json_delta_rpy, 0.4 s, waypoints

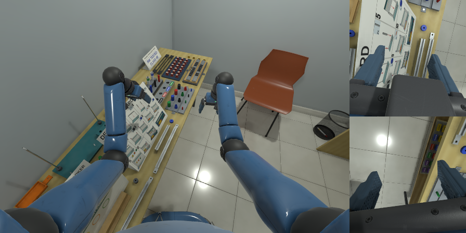R 659 -197 186, 4 12 -99, -2 99 12, 94. L 652 169 287, 37 -27 -89, -35 -93 14, 75. Base. Head 0 52. Camera 106 0 831, 62 0 -78, 0 -100 0

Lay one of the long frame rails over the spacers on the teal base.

{"left": {"position": {"x": -23.6, "y": -107.8, "z": -102.7}, "rotation": {"roll": 6.0, "pitch": 11.4, "yaw": -3.9}}, "base": {"forward": 0.0, "left": -0.1, "turn_left": 0.0}, "head": {"pan": 0.1, "tilt": 0.1}}
